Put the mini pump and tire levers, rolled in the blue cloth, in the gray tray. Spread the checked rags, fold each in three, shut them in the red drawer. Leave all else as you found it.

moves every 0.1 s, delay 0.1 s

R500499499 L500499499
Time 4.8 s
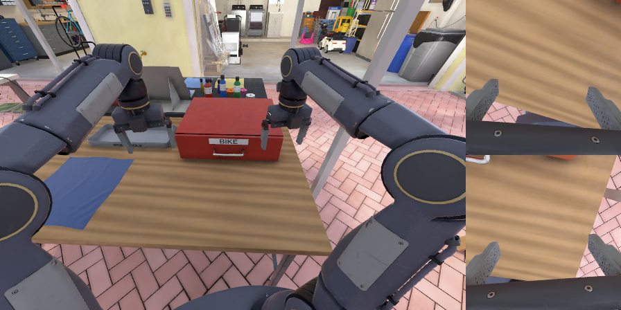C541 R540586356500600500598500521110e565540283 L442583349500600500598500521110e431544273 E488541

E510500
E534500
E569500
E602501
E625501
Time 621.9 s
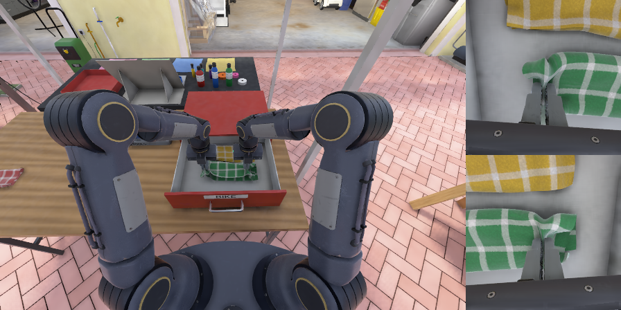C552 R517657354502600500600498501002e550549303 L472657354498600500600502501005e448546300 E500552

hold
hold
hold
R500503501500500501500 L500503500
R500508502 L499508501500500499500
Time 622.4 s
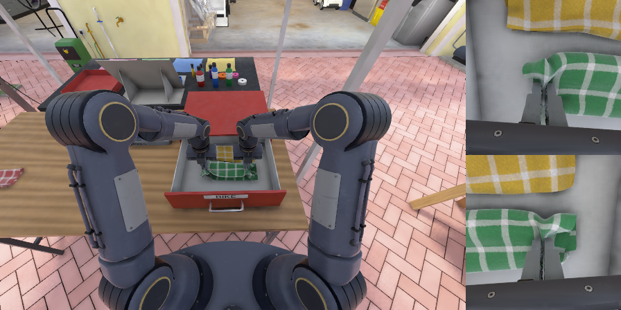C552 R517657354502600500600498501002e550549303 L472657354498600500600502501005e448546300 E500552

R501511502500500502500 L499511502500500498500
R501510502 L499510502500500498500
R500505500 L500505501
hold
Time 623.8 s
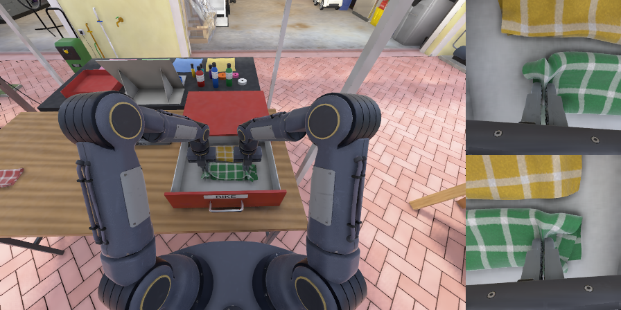C552 R516663355500600500600500501002e550552306 L472663355500600500600500501005e448549304 E500552

R499503499 L500503499
R499503500 L501504499
R499503500 L501504500
R499504499 L501503499
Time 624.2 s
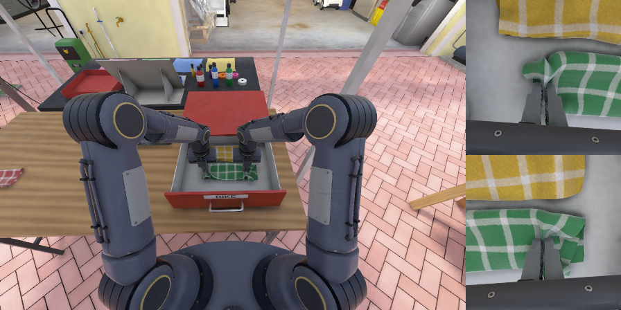C552 R516664356500600500600500501002e549553307 L472665355500600500600500501005e448550305 E500552

R498504499 L501503499
R498504499 L501503499
R499503499 L501504500
R499503499 L500504500
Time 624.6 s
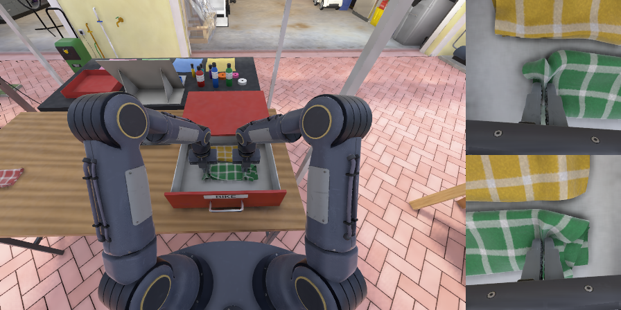C552 R515666356500600500600500501002e548554308 L472666355500600500600500501005e449551306 E500552

R499502499 L500503499
R499502500
L501500499
hold
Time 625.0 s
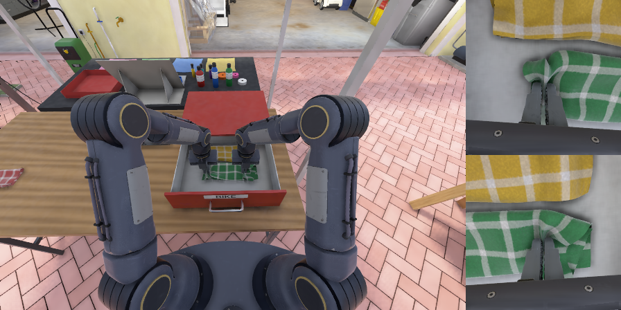C552 R515668356500600500600500501002e548554309 L472667355500600500600500501005e449551306 E500552

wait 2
L500500499
R500501499500499501500 L500501499
R500502499 L500503499
R500502499 L500503499
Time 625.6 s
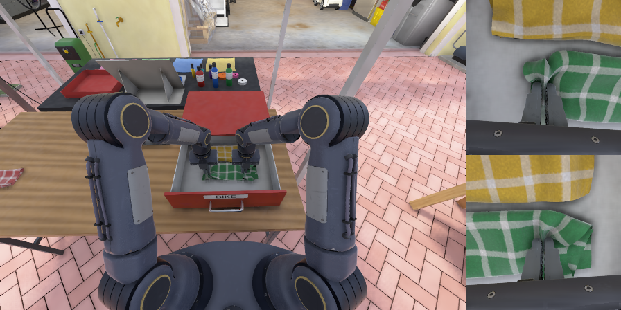C552 R515668356499600500600501502002e548555309 L472668355500600500600500501005e450551307 E500552

R500502499 L500503499500500499500
R500502499
hold
R501502499
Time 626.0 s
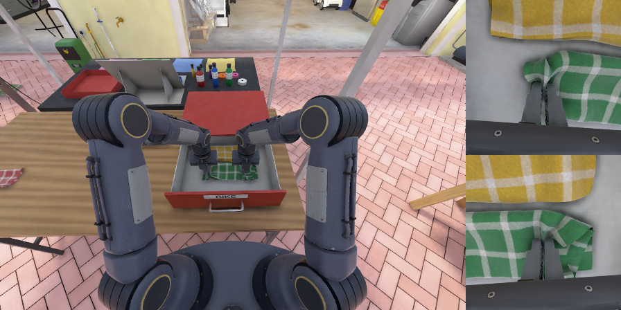C552 R515668356499600500600501502002e548555310 L472668355501600500600499501005e449552307 E500552

R501502499499500500507 L500502499500500500510
R502502499 L499502499500500500505
R503502499500500500511 L498502499500500500508
R504502499 L497502499
R504502499500501500511 L496502499500500500510
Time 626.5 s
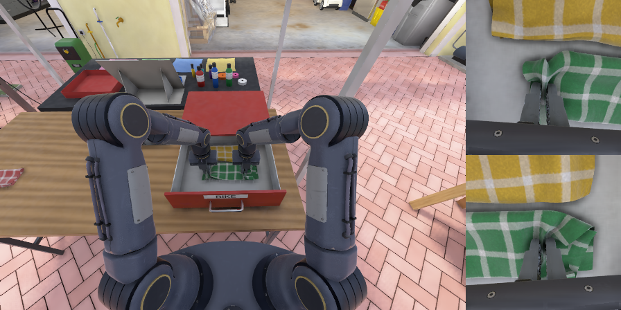C552 R515668356499600500600501502012e548555310 L472668356501600500600499501010e449552307 E500552

R505502499 L496502499
R505502499500500500505 L496502499500500500505
R504502499
R504502499500500500504 L496502498500500500504
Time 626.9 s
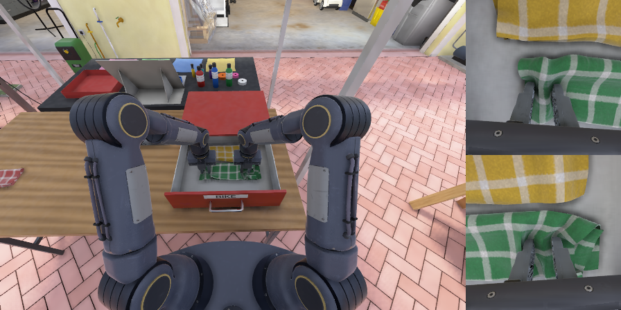C552 R516668356498600500600502502021e549555310 L471668356501600500600499501022e448552307 E500552

R504502499 L496502498
R505502498500500500505 L496502498499500500504
R504502498 L497502499
R504502499499500500504 L496502499500500500504
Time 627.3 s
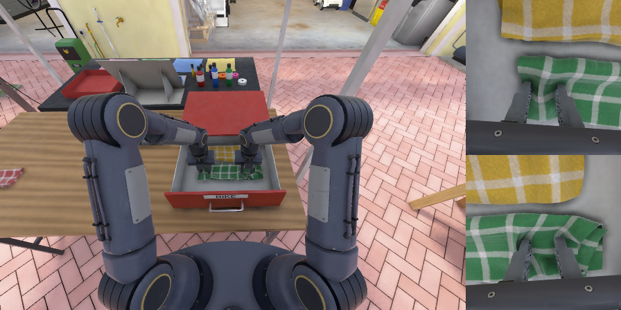C552 R518668356498600500600502502029e550555310 L470668356501600500600499501030e448552307 E500552

R504502499 L496502499
R505502499500500500505 L496502498500500500505
R505502499 L496502498
R505502499500500500505 L496503498500499500504
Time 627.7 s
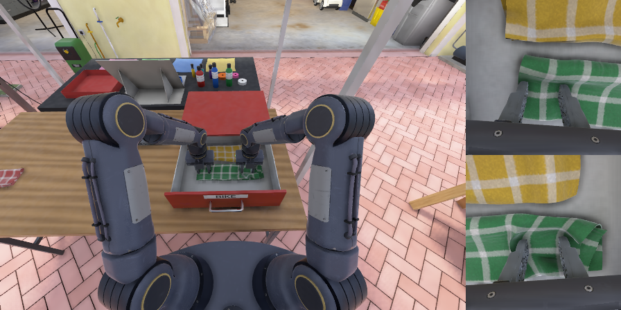C552 R519668356498600500600502502037e550555310 L469668356501600500600499501038e447552307 E500552

R505502499 L496502498
R504502499500500500505 L496502498499500500505
R505502499 L495502499
L496502499
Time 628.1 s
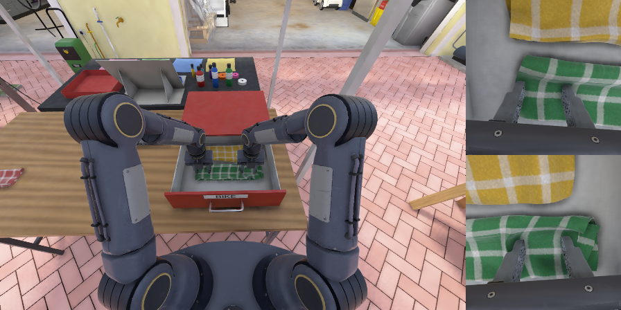C552 R520668356498600500600502502045e551554309 L468668356502600500600498501046e446551307 E500552

hold
hold
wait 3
R503501499
R504501499
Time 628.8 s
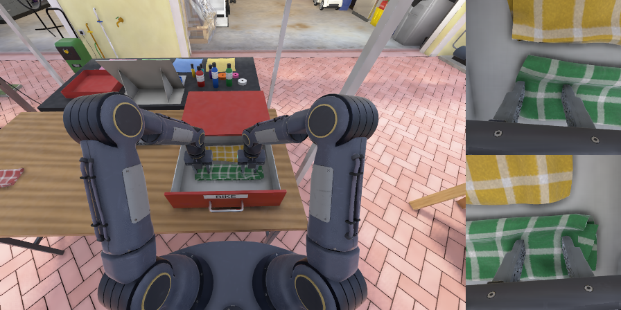C552 R520668356498600500600502502045e551554309 L467668356502600500600498501046e446552307 E500552

R504502499
R504502499
R505501499
R506501499
